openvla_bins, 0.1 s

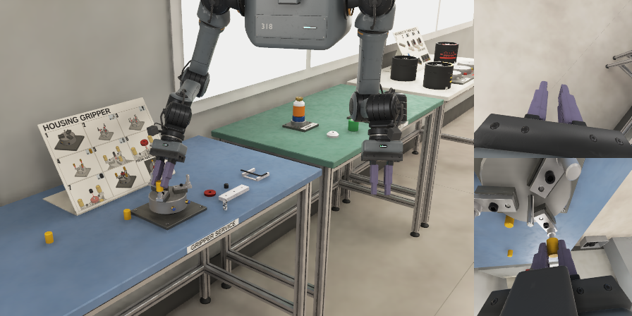R -224 72 1488, -23 96 -18, 91 14 -39, 20. L 358 80 1275, -5 100 -7, -99 -4 13, 22. Base. Camera 727, -1 -93 -36

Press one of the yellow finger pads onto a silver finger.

128 130 128 128 128 128 1 128 128 128 128 128 128 58 128 128 128
